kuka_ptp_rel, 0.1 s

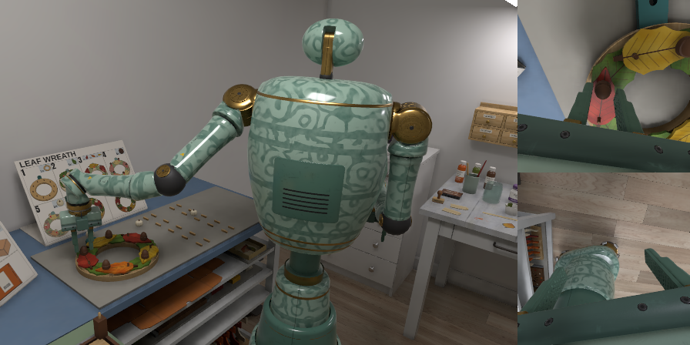R joints 5 4 -12 95 43 -118 52, 362 -196 789, 0 0 -100, 0 -100 0, 110. L joints -46 21 84 66 83 -101 -15, -189 664 864, 0 0 -100, 68 -73 0, 31. Torso joints 428. Base. Camera -1131 -106 1530, 92 22 -33, 25 -97 6

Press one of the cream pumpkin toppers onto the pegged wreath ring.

R: PTP_REL {A1 0.04, A2 -0.03, A3 -0.02, A4 -0.05, A5 -0.03, A6 -0.01, A7 0.03}
L: PTP_REL {A1 -0.50, A2 0.93, A3 -0.21, A4 1.23, A5 1.27, A6 -1.60, A7 2.54}
